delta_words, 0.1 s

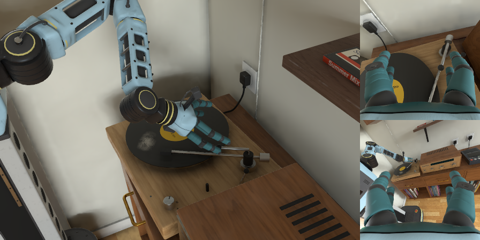R -486 325 116, 81 26 53, 45 31 -84, 112, tips 19 -66 131, 19 66 131, -19 66 131, -19 -66 131. L 35 584 704, 74 60 32, 26 18 -95, 112, tips 19 66 131, 19 -66 131, -19 -66 131, -19 66 131. Camera 749, -5 62 78, 100 8 0

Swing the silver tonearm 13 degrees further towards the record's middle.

R right 0 tipaway 0 L left 1 up 31 near 10i500500500m500500500r500500500
